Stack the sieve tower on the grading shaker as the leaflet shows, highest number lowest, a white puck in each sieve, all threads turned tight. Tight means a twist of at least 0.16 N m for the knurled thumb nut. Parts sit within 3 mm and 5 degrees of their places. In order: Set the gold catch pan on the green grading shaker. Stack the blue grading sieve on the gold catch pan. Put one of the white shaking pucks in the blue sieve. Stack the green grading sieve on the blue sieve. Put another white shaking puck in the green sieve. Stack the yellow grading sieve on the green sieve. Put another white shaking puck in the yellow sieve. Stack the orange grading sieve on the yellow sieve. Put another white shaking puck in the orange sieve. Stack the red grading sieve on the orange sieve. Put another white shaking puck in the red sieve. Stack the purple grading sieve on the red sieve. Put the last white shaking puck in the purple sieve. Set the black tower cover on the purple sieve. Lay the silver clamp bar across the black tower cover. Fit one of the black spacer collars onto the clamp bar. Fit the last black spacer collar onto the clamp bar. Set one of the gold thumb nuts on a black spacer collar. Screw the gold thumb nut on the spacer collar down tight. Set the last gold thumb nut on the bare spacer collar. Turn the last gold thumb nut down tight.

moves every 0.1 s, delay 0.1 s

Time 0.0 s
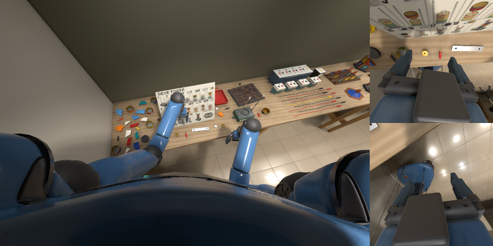C561 R579687315500600500600500496094e555651242 L490687354500600500600500496094e461642281

hold
L497500498
L491500494500499500500
L480500488500497500500
L468499482500496500500
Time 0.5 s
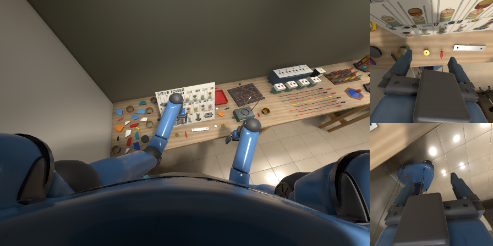C561 R579687315500600500600500496094e555650241 L487687353500600500600500497094e460642279

L458500475500495500500
L451500471500494500500
L447500469500494500500
L446500469500494500500
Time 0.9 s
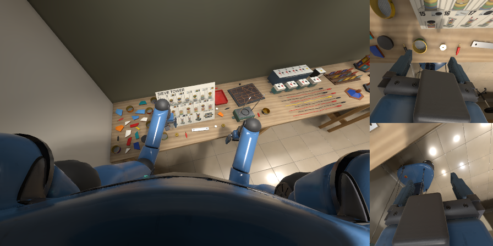C561 R579687315500600500600500496094e555651242 L465687340501600500600499506094e450648263

L446500468499493501500
L446500469499493501500
L450500471500494501500
L456500474500495501500
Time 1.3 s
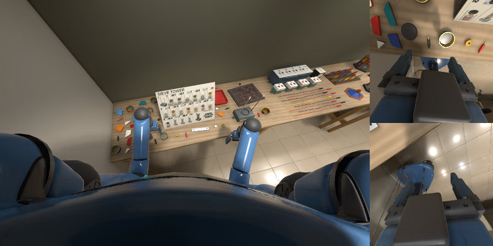C561 R579687315500600500600500496094e555650242 L442687326501600500599499516094e446650249

L466499481500496501500
L478500488499497501500
L489500494
L496500498
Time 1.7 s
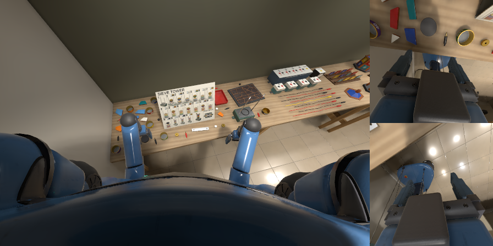C561 R579687315500600500600500496094e555651242 L431686320500600500598500520094e447651245

L499500500500500500500
hold
hold
B502497500
B507490500
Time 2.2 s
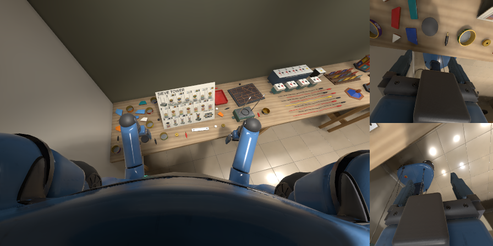C561 R579687315500600500600500496094e555651242 L431687320500600500598500520094e447651245

B514481500
B520471499
B526462499
B531456499
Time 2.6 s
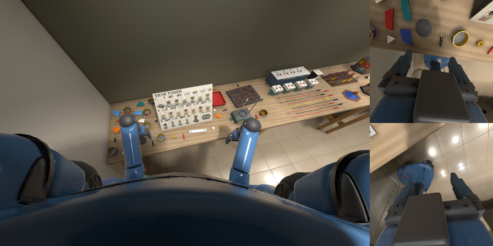C561 R580686315501600500600499496094e559651244 L432687320501600500598499520094e451651247

B534451499
B535449499
B536448500
B536449500
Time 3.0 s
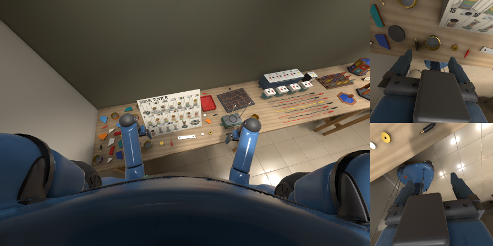C561 R579687315500600500600500496094e558650243 L431686320500600500598500520094e449651247

B534452499
B530457499
B526462499
B521469499
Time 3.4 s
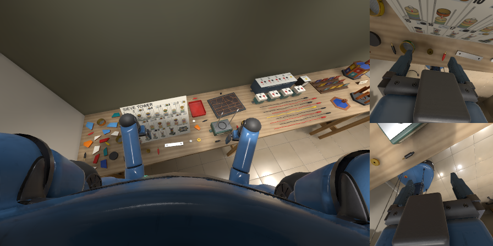C561 R579687314500600500600500496094e554650241 L430686320500600500598500520094e445650244

B515478500
B509488500
hold
hold
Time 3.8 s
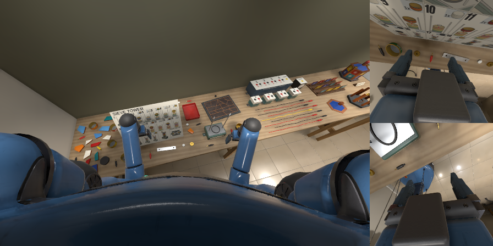C561 R578687314500600500600500496094e553650241 L430686320500600500598500520094e445650244

hold
hold
hold
hold
